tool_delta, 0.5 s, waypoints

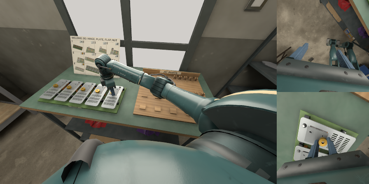R -167 427 416, 1 100 1, 42 0 -91, 27. L -419 273 32, 0 100 0, 92 0 38, 94. Base. Head -25 46. Camera 482, 0 72 70, 100 0 0

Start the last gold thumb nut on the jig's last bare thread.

R500499501500500501515 L500500500 B500500500
